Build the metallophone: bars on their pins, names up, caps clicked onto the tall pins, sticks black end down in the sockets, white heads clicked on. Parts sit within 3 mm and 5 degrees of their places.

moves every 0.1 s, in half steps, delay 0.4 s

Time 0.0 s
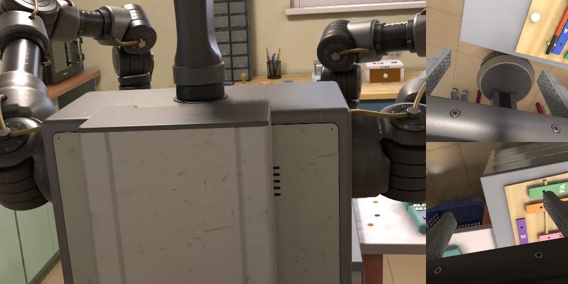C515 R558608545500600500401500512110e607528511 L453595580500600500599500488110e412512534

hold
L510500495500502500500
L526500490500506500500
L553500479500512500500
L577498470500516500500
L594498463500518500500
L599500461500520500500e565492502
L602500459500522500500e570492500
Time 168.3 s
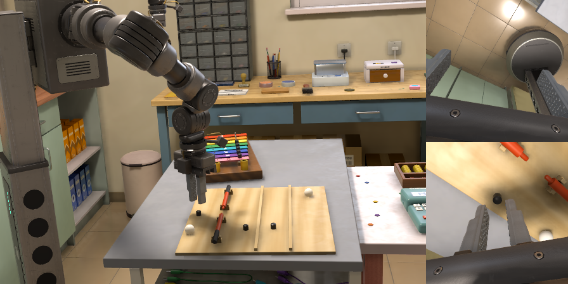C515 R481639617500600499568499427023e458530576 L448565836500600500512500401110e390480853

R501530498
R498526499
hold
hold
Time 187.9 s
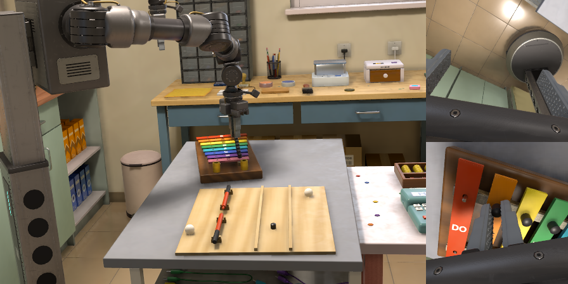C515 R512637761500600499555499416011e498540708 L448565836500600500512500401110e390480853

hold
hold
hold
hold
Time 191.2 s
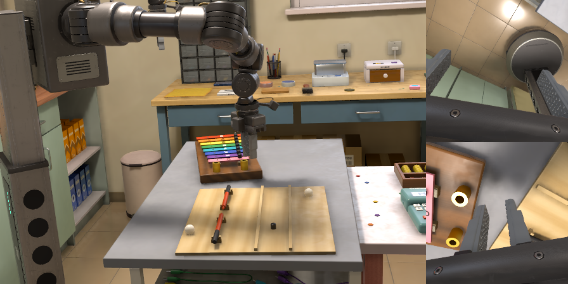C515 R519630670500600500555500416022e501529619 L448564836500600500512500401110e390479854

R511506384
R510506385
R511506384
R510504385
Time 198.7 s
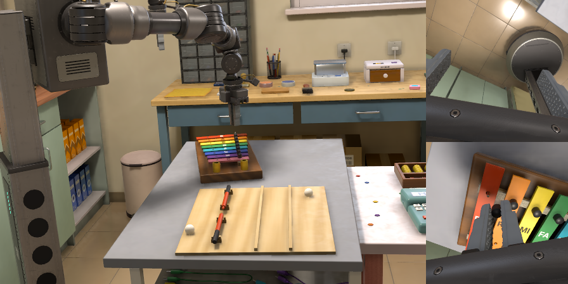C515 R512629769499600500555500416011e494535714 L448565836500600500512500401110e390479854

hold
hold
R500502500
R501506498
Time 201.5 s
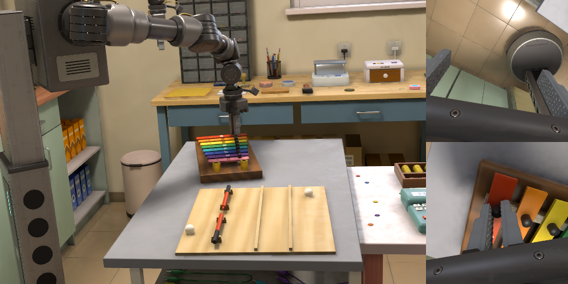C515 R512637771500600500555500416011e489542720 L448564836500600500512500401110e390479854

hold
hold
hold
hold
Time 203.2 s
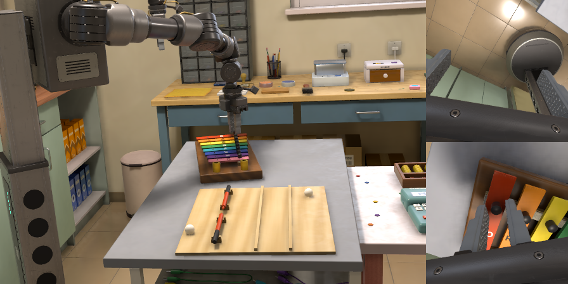C515 R512633770501600500555500416022e491539718 L448565836500600500512500401110e390479854

R491498386513478487500
R490504389513478487500e538514352
R489506391513478487500e526516357
R492506390514478490500
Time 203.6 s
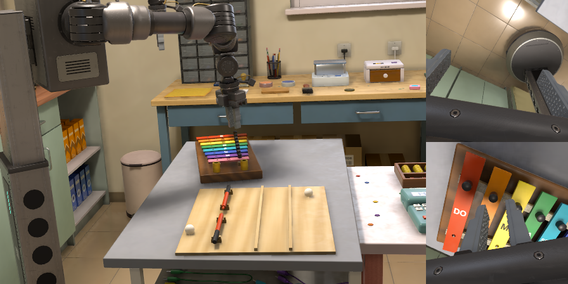C515 R511627756508600505562499422022e502534701 L448565836500600500512500401110e390479854

R492506388514478490500
R491506386514480490500
R488508387514480488500
R490508389516478490500
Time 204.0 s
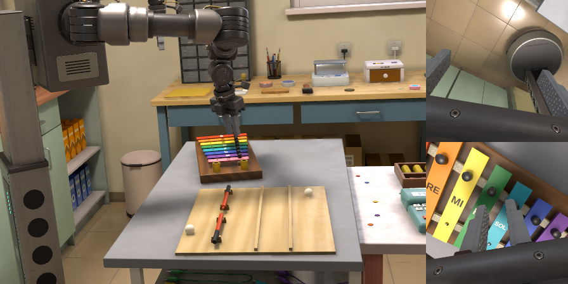C515 R509628734516597516573500432022e510535672 L448565836500600500512500401110e390479854

R490506389516478490500
R490506389518478491500
R490506389518478491500e409500340
R490506387518478491500e400490354
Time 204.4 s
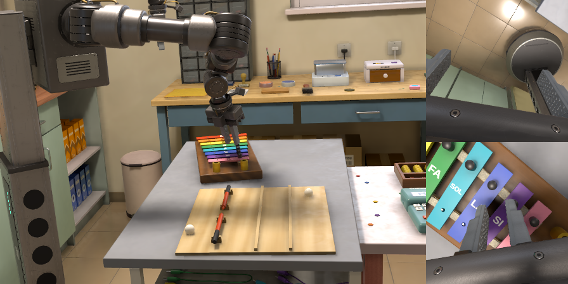C515 R507629709520593530583500445022e506538633 L448565836500600500512500401110e390480853

R488504389518478491500e397484376
R488506389519478494500e397480391
R487504391519478494500e405474412
R487506391519478494500
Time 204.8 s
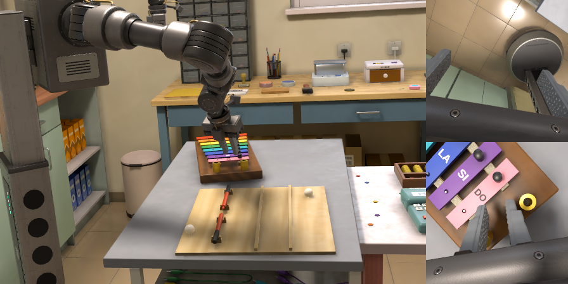C515 R506630690520589542590500456022e494539609 L448564836500600500512500401110e390480854

R488506393518478495500
R488508395518480495500
R489512404516482497500
R488516414516484497500
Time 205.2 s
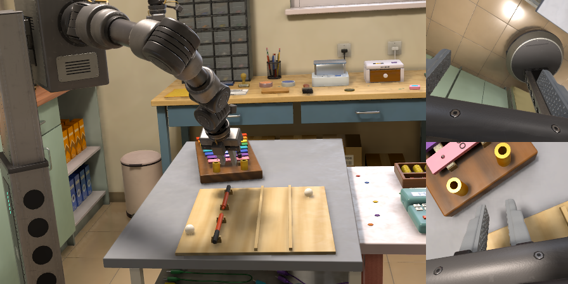C515 R503631668518582555595500469022e474535587 L448565836500600500512500401110e390479854

R491524436511488499500
R495528458506492500500
R497520482
R499508496502498501500
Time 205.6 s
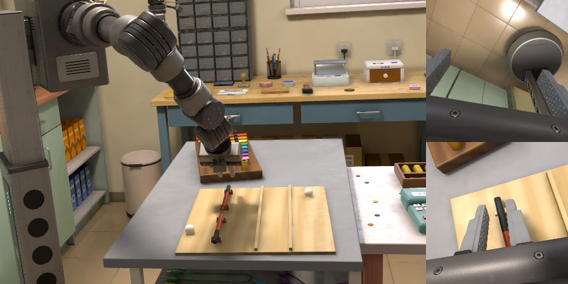C515 R501633648512574566598500482022e462531578 L448564836500600500512500401110e390479854

hold
hold
hold
hold
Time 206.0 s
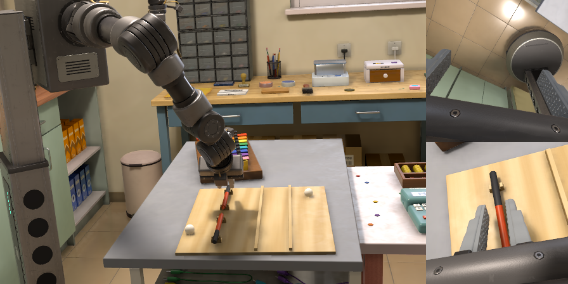C515 R500637640509571570599500487022e462532578 L448565836500600500512500401110e390479854

hold
R501500503
hold
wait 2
R500512500
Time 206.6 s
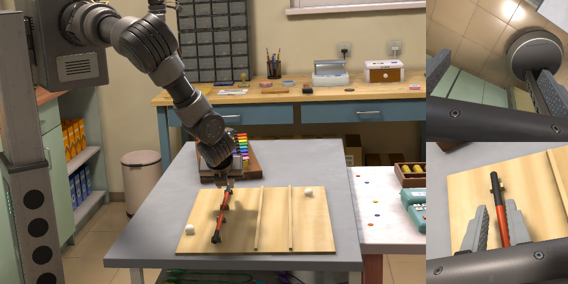C515 R500637640508571570599501488022e462532579 L448565836500600500512500401110e390479854

R500526500499500497500
R498534499
R498532499
R500528500
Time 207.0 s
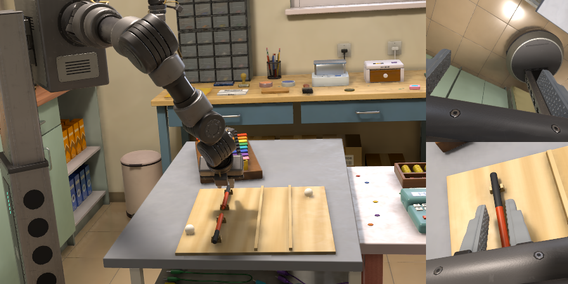C515 R500637641508571570599501488022e462532579 L448565836500600500512500401110e390479854

R500524500
R500514500
hold
hold
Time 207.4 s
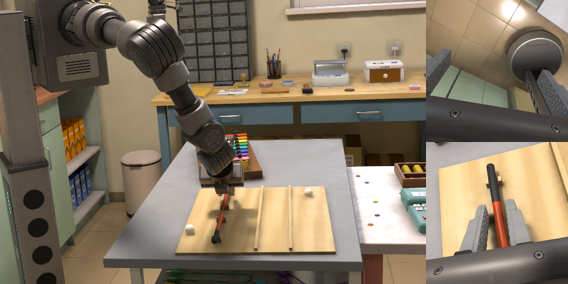C515 R500644641509571570599500488022e466535581 L448565836500600500512500401110e390479854

R498500499500500500477
hold
hold
hold
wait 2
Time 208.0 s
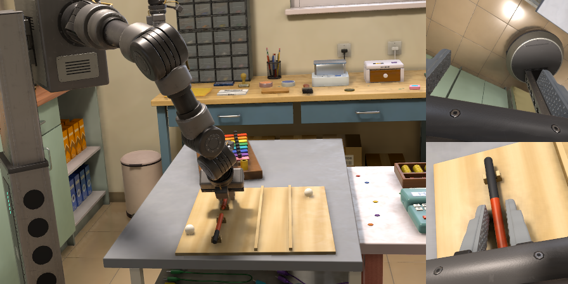C515 R500646641509571570599500488022e467537582 L448565836500600500512500401110e390479854

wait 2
R500480500
R501460503497502501500
R503444511489508503500
R501444523480514504500
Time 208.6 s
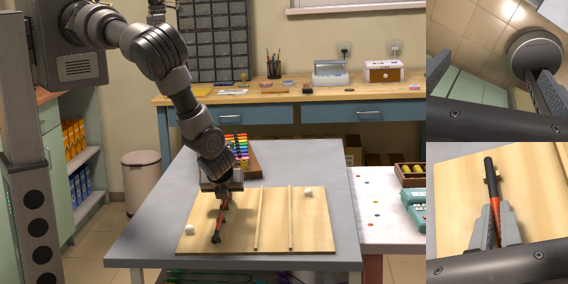C515 R500646641509571570599500488009e467537582 L448565836500600500512500401110e390479854

R499454529473518506500
R498468531468520507500
R500480532468522508500
R498484531468522508500
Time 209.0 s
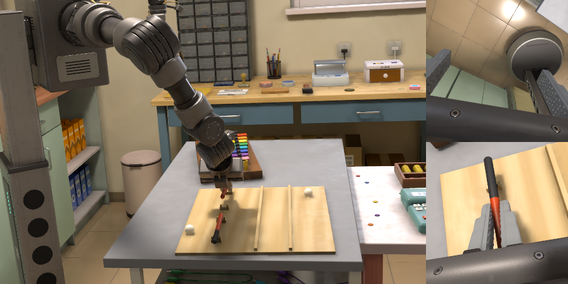C515 R500639642511574566599500484009e464533579 L448564836500600500512500401110e390479854

R498486531469522511500
R498486531469520511500
R498486531468522513500
R498484533468522515500
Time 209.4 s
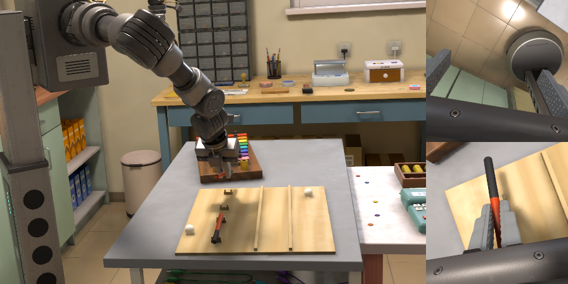C515 R500632649515588545595500468009e462530578 L448565836500600500512500401110e390479854

R496484532470522515500
R496484532470522515500e592506587
R494484532471522518500
R494482532470522520500
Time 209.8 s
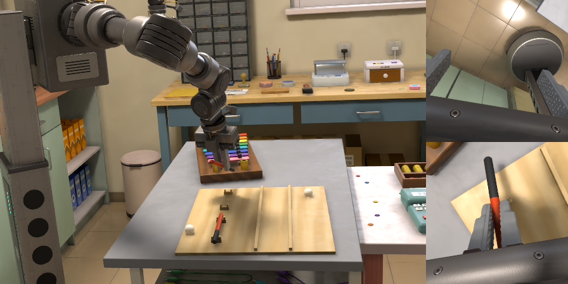C515 R499629655512596523589500454009e474533587 L448564836500600500512500401110e390479854

R492484531472522522500e577486605
R491484533472522522500e569478605
R491482533474522523500e560472606
R491480535474522523500e551470603
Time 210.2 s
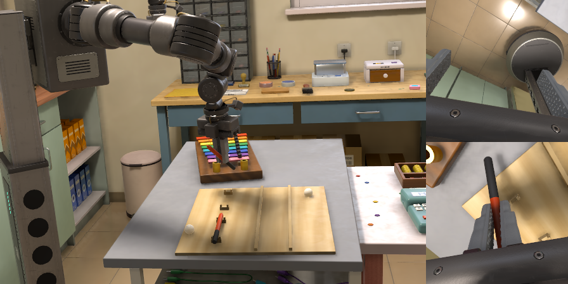C515 R498626660504600506582500443009e487534599 L448565836500600500512500401110e390479854

R491480535476524524500e542470598
R489480532477522524500e533470593 Le500498500
R491478535479522525500e527468586
R489482534479522527500e522476587
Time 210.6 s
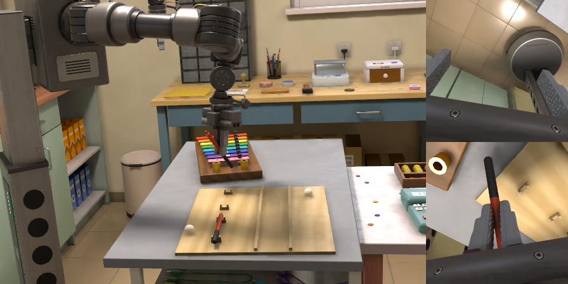C515 R497623667489599488573500432009e501530619 L448565836500600500512500401110e390479854

R490478537481522527500e517476583
R490478537481522527500e513482582
R491480535483520526500e508484578
R491484535486520525500e503492575
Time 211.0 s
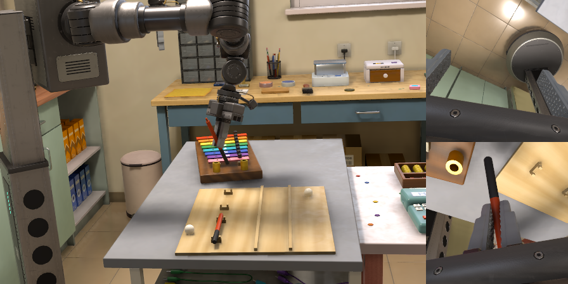C515 R495619673470592476562499421009e508524637 L448565836500600500512500401110e390479854

R491488533488518523500e500496570
R493494529489516522500e500502565
R496508520493512516500e499516548
R498518514494508511500e501522536
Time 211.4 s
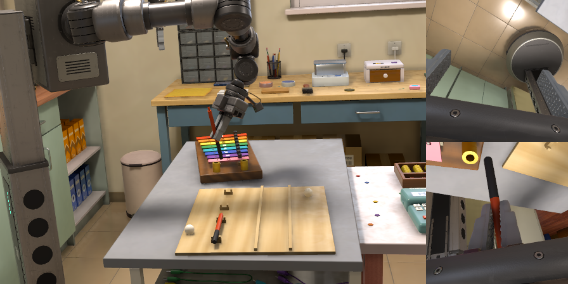C515 R493614681447580471548499412009e511520657 L448565836500600500512500401110e390479853

R498516506
hold
hold
R498500499
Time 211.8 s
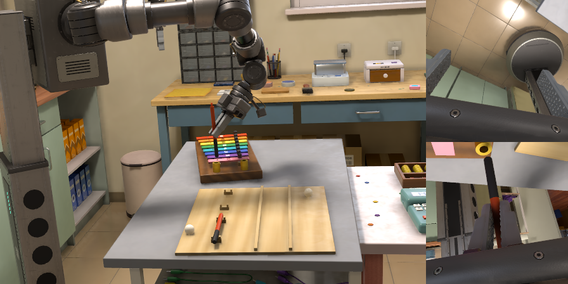C515 R492615686436571471540499408009e511522668 L448565836500600500512500401110e390479853

hold
hold
R500502500
R501506498502502501500
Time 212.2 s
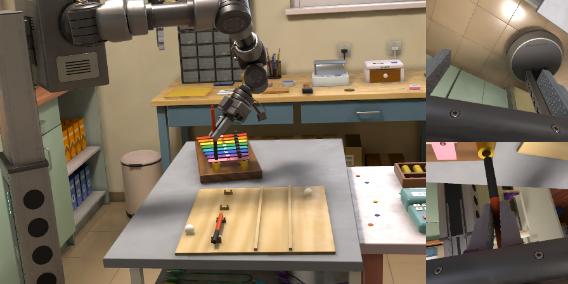C515 R492616686435571471540499408009e511523669 L448564836500600500512500401110e390479853

R499512497
R499518497
R500522500
R500524500
R500524500
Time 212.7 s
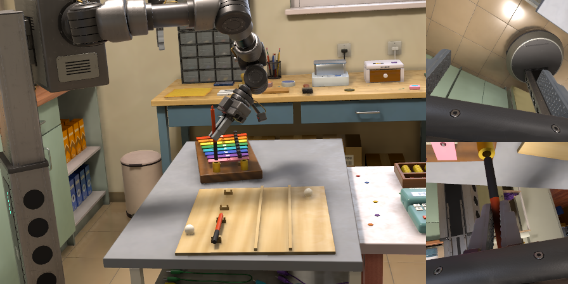C515 R492617686435571472539500408009e511524668 L448565836500600500512500401110e390479853

R500524500
R500522500
R500520500
R500514500
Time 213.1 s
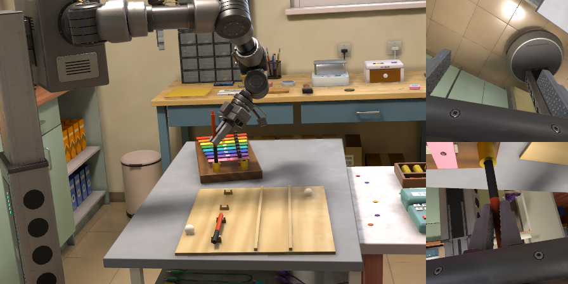C515 R492621686435570472539500408009e511527669 L448565836500600500512500401110e390479853

hold
hold
R500502500500500500514
hold
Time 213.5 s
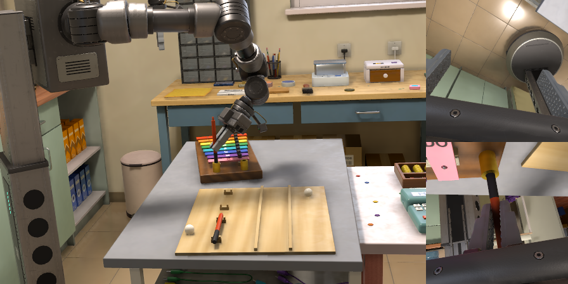C515 R492625686435571472539500408009e511530670 L448565836500600500512500401110e390479853

hold
hold
hold
hold
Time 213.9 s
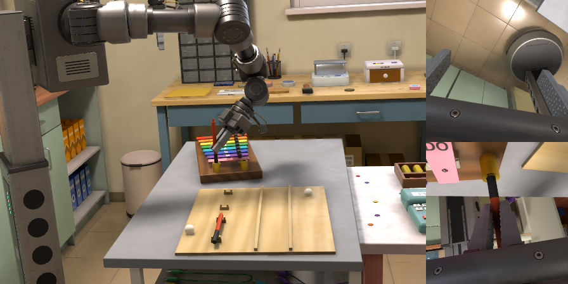C515 R492626686435571472539500408009e511530671 L447565836500600500512500401110e390479853

hold
hold
hold
hold
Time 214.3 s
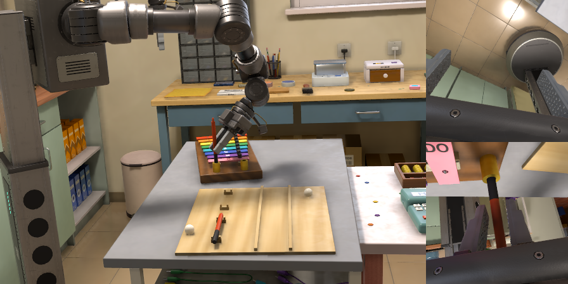C515 R492626686435570472539500408023e511531671 L448565836500600500512500401110e390479853

hold
hold
R511486504
R527472509500498500500
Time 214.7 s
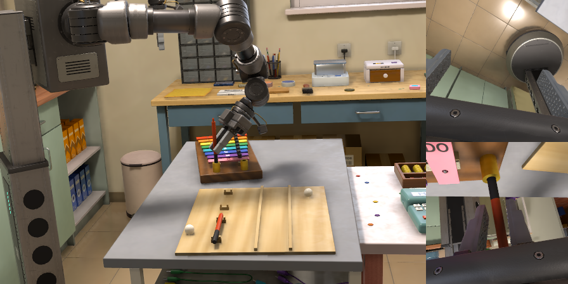C515 R492626686435570472539500408023e511531671 L448565836500600500512500401110e390479853

R541460503501496498500
R548458488501492498500
R548470448502482494500
R544488411504472493500
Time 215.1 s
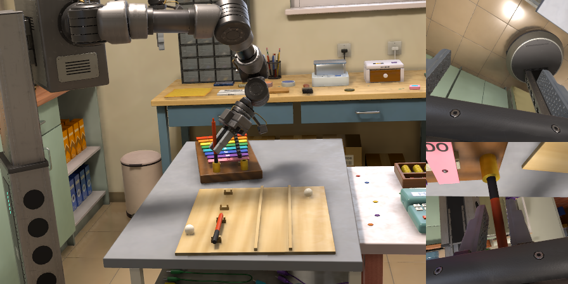C515 R494625687435570472539500408023e510529672 L448565836500600500512500401110e390479853

R535506385505468491500
R529514379507466492500
R523518379508466490500
R518518380507466492500
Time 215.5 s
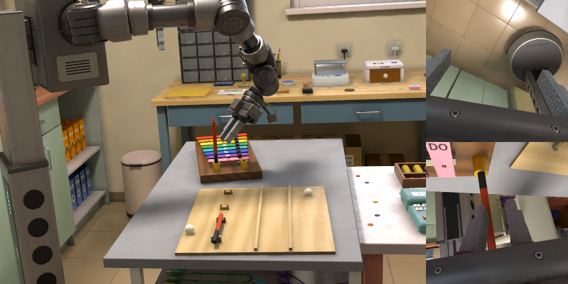C515 R502618684438572469544500410023e510524674 L448565836500600500512500401110e390479853

R509518381507466492500
R504518379507466492500
R495520381509466492500
R490520383509468492500
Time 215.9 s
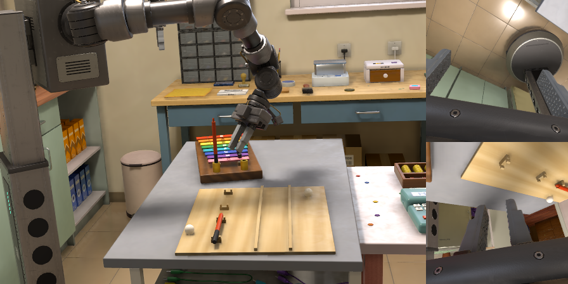C515 R508620660450577460564500423023e511519661 L448564836500600500512500401110e390479853

R481520382509466492500
R475518384508466494500
R467518388510468495500
R464518391509468497500e420528358
